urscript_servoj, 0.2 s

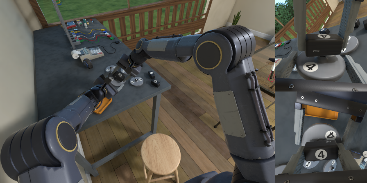R joints -12 45 -22 69 35 43 22, 694 -155 149, 49 42 -76, 56 52 65, 59. L joints -18 67 -6 63 99 34 11, 711 -136 121, 52 -81 -25, -74 -28 -62, 89. Torso joints 516. Camera 177 60 594, 59 -37 -72, -56 -82 -4
servoj([-0.2131, 0.7778, -0.3905, 1.2003, 0.6106, 0.7446, 0.3808]) # right
rq_move(118) # right
servoj([-0.3115, 1.1728, -0.1037, 1.1046, 1.7336, 0.6010, 0.1884]) # left
rq_move(48) # left
set_torso([0.516])

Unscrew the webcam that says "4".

servoj([-0.1535, 0.7659, -0.2804, 1.1954, 0.4932, 0.7304, -0.0724]) # right
rq_move(146) # right
servoj([-0.3205, 1.1785, -0.1325, 1.0700, 1.6440, 0.6312, 0.2899]) # left
rq_move(77) # left
